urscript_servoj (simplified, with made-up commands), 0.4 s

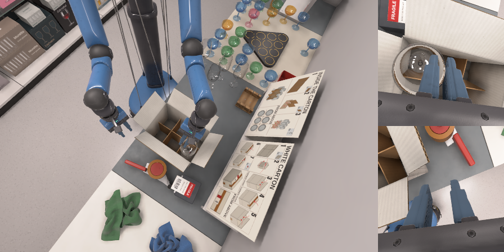R joints -5 29 90 9 -103 153, 638 -131 316, 25 18 -95, 58 -81 0, 30. L joints -1 42 65 21 -89 146, 732 121 324, 29 -37 -88, -63 -77 11, 12. Torso joints 822. Base. Camera 908 56 1105, -30 12 -94, 16 98 7
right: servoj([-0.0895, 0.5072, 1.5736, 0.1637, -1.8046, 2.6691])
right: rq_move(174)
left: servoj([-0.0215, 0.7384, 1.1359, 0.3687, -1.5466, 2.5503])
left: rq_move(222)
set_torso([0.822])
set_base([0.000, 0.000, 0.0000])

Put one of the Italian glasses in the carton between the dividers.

right: servoj([-0.0889, 0.5064, 1.5749, 0.1644, -1.8050, 2.6687])
left: servoj([-0.0219, 0.7102, 0.9305, 0.3784, -1.3260, 2.4649])
left: rq_move(254)
